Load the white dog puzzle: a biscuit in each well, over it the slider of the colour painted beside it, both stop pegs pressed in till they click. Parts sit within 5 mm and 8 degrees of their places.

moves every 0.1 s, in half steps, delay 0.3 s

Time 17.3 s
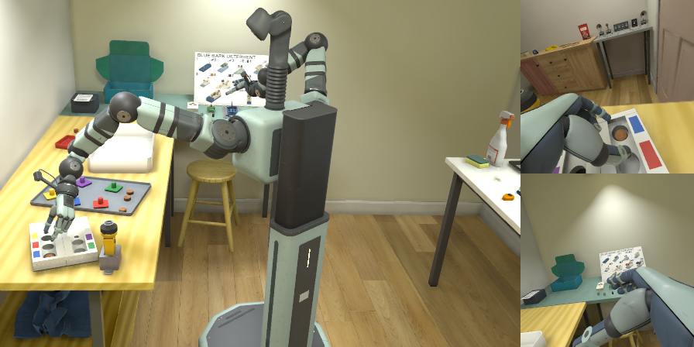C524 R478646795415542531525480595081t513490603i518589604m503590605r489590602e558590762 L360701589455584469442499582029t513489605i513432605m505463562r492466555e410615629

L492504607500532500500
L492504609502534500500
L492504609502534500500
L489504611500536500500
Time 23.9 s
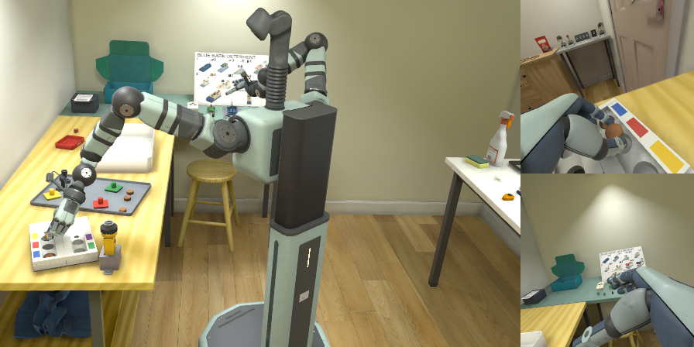C524 R478647795415542531525480595081t513490603i518589604m503590605r489590602e558590762 L358707589448584484472500596012t514478605i513445605m506463556r492465549e412614623

hold
hold
L504496501
hold
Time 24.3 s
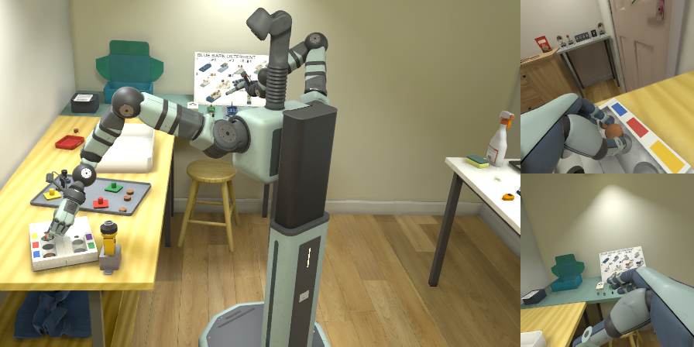C524 R478647795415542531525480595081t513490603i518589604m503590605r489590602e558590762 L358707589448584484472500596011t513478605i513445605m506463556r492465549e412615623

L504498501
hold
Lt501494498
L500506498
L495520497
L493530496
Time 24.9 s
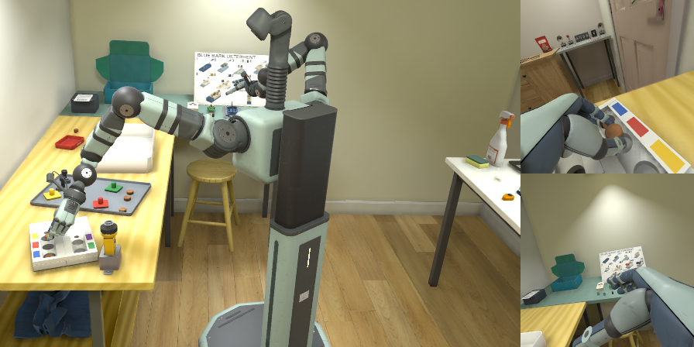C524 R478646795415542531525480595081t513490603i518589604m503590605r489590602e558590762 L358707590448584484472500596011t513478605i513445605m506463556r492465549e412614623

L497528497
L500518498
hold
hold
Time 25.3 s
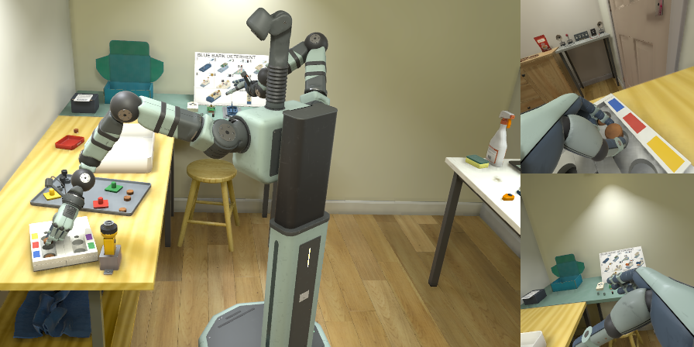C524 R478647795415542531525480595081t513490603i518589604m503590605r489590602e558590762 L357713589448584484471500596011t513478604i513445605m506463556r492465549e410619624

hold
hold
L502500500t500497500i500503500
Lt500500501i500501500
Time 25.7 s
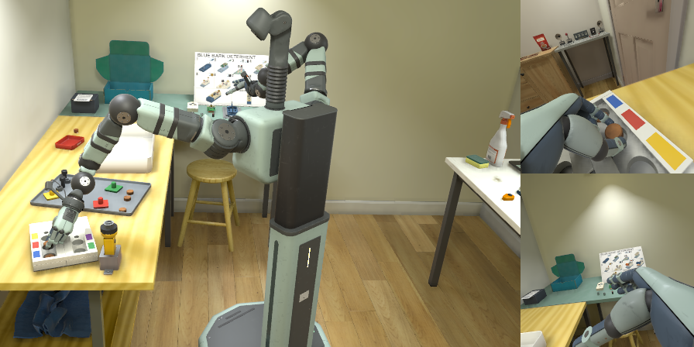C524 R478647795415542531525480595081t513490603i518589604m503590605r489590602e558590762 L357714589448584484471500596011t513478604i513445605m506463556r492465549e410620624

Lt500501500i500499500
L502498500
Lt500501499
Li500499500
Lt500505500i500495500
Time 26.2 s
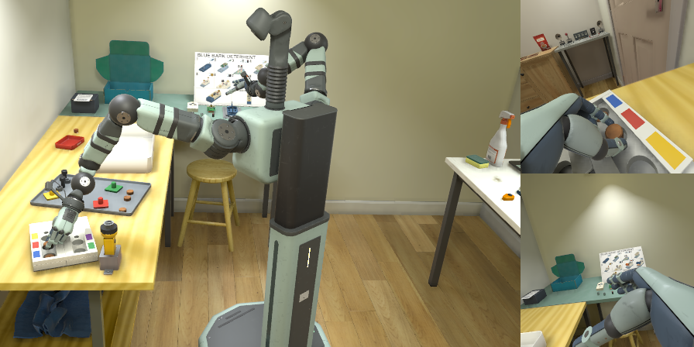C524 R478646795415542531525480595081t513490603i518589604m503590605r489590602e558590762 L357714589448584484472500596013t513480605i513444606m506463556r492465549e410620624

L502492500t500508500i500491500m500501503r500501503
L504476501t500508500i500491500m500500505r500501504
L507456506m500500505r500501505
L516444527500504500500r500500503
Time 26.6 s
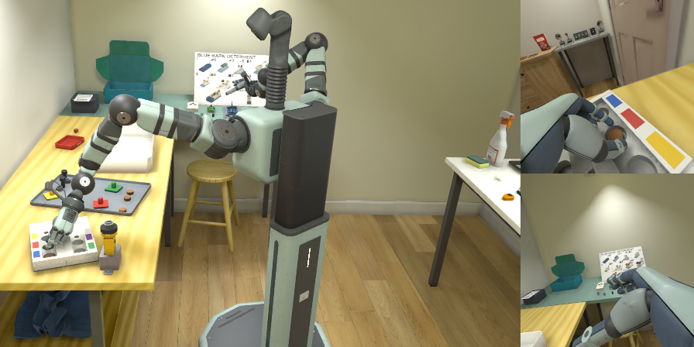C524 R478647795415542531525480595081t513490603i518589604m503590605r489590602e558590762 L357714589448584484472500596018t513482604i513440606m506463556r492465549e410620624

L528442552500510500500m500500502r500500502
L539462576500514500500
L546486590500518500500
L548500596500520500500
